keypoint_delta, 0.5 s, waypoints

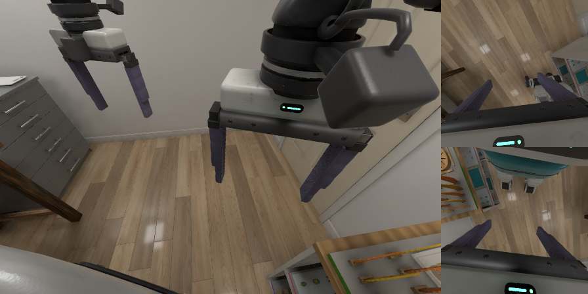R 67 222 143, 0 100 0, -97 0 25, 128. L -252 212 362, 0 100 0, 97 0 -25, 128. Base. Head 15 44. Camera 542, 0 70 71, 100 0 0

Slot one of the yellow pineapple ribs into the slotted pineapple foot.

R500500500 L501500500500500500500500500 B500500341
